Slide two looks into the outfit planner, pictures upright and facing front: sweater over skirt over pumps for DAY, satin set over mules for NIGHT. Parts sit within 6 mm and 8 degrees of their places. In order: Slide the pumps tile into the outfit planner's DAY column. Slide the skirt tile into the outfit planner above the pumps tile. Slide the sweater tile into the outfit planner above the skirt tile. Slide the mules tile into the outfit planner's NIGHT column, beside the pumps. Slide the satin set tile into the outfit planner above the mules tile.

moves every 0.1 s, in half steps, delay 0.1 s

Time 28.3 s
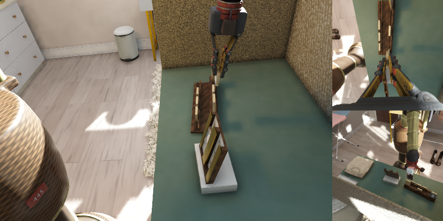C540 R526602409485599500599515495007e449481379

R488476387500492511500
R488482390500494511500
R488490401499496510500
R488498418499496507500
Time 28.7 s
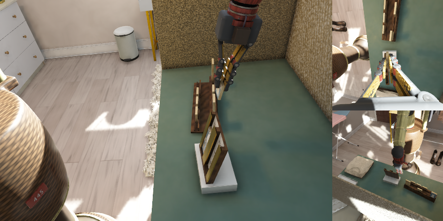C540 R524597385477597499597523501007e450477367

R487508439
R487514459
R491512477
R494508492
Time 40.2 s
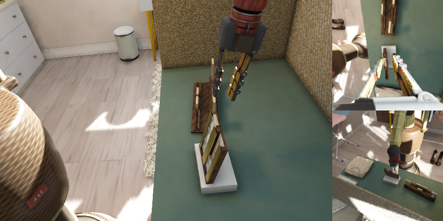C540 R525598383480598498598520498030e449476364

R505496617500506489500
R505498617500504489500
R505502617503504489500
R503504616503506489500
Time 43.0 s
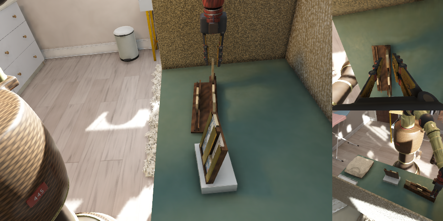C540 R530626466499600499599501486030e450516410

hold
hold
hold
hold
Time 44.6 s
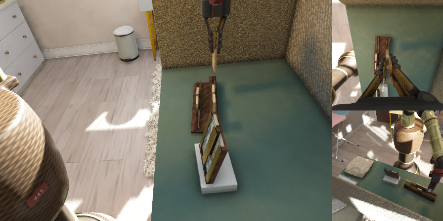C540 R530605454499600500600501506007e447497403

R497458415501420507500
R497464418501416507500
R497468421503416508500
R495468419504416507500
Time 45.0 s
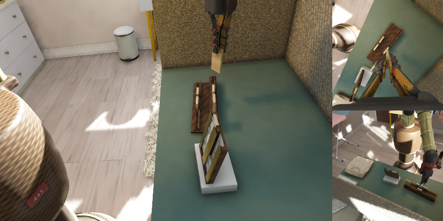C540 R530597436494600500579505561007e447486393

R497470418507416507500
R494470418507416507500
R495472419507416507500
R497474418509416506500
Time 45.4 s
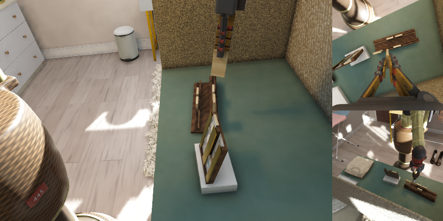C540 R530591419489599501529503596007e447480384

R497476418510416507500
R495476417510416507500
R494478418513416507500
R494480418514416506500
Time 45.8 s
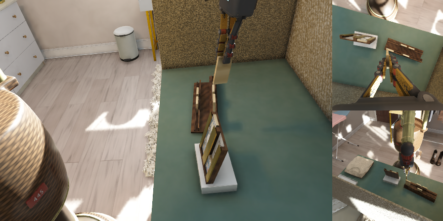C540 R529587401484599500468494595007e447475375

R494482415514416506500
R494484415516416507500
R494486415516418507500
R492488414516420507500
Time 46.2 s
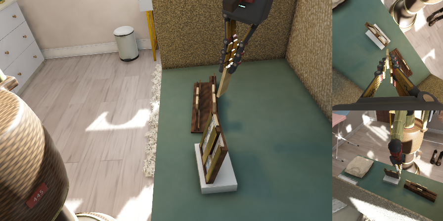C540 R529584383479598501420482557007e448473366

R491492410516426504500
R490496408516436504500
R488504412510454504500
R487514422506470503500
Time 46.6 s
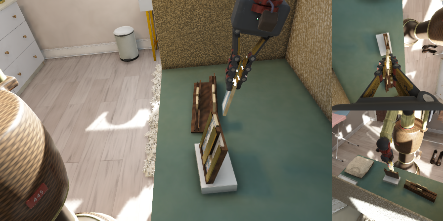C540 R527583364475597501404475509007e448472357

R487520445503484500500
R488522466
R490516484
R491510494
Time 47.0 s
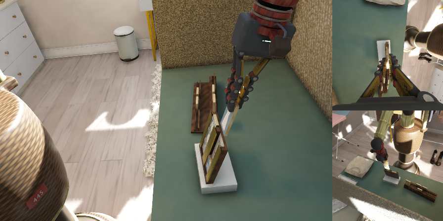C540 R525588354474597500403474498007e448472351

R496502499
hold
hold
hold
R493508499501498501500
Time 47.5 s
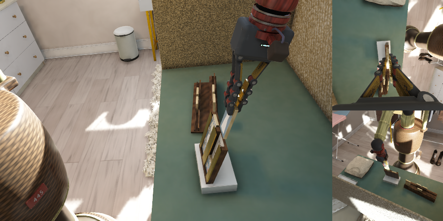C540 R525590354474597500403474499007e449473351

R490520499500496503500
R490528499
R491526497
R490528499
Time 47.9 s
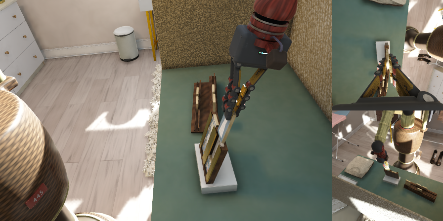C540 R524594353473596500404473497007e450475351

R487530499
R487530499
R487530499
R489532500
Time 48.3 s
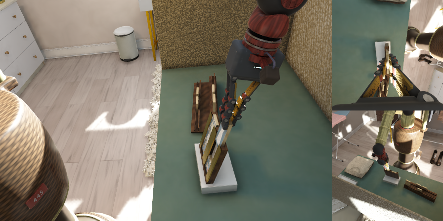C540 R522601353473596500404473497007e451477351

R487532499
R487530499
R489528497501500499523
R493518499
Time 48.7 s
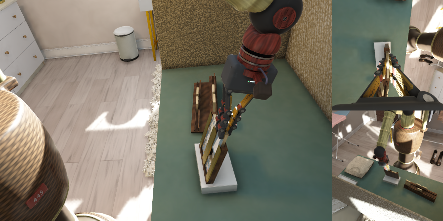C540 R520609353473596500404473497007e452480351

R496506499
hold
hold
hold
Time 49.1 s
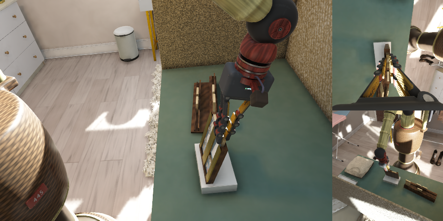C540 R519612353473596500404473497013e453481351

hold
hold
hold
R499486499500500497540
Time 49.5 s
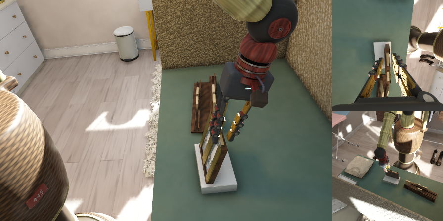C540 R519612353473596500404473497030e453481351

R500476500500500494540
R500462500500500492540
R494454500501500490540
R486444497501500487540
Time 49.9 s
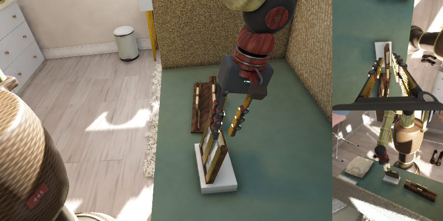C540 R520606353478597500403478497035e450477351

R472440497500500486540
R458442497500500483540
R446448497500500483540
R438456498500500486540
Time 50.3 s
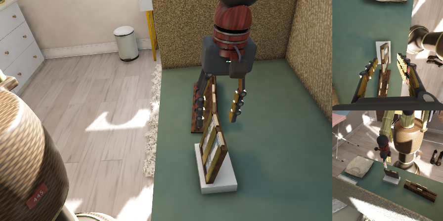C540 R514595353489599500401489497068e438464351

R435464498500500489540
R443474497501500493540
R455482497500500494540
R469488497500500497533
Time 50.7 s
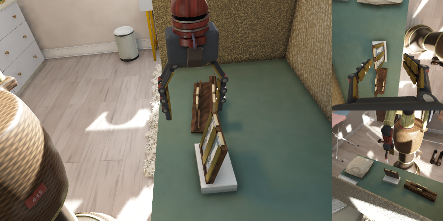C540 R501588353498600501400498497104e423452350

R480492500
R490494499500500500500
hold
hold
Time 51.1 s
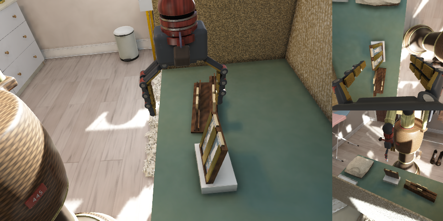C540 R498588353499600500400499497132e419449350

hold
hold
hold
hold
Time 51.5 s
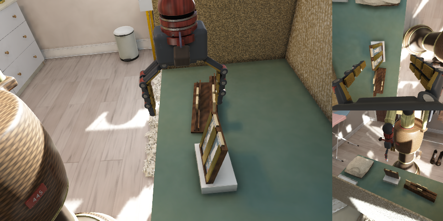C540 R498588353499600500400499497132e418449350

hold
hold
hold
hold
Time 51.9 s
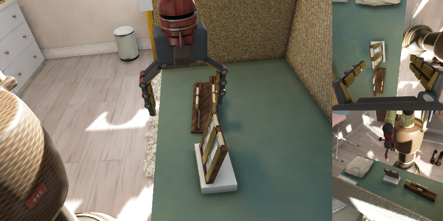C540 R498588353499600500400499497132e418449350

done
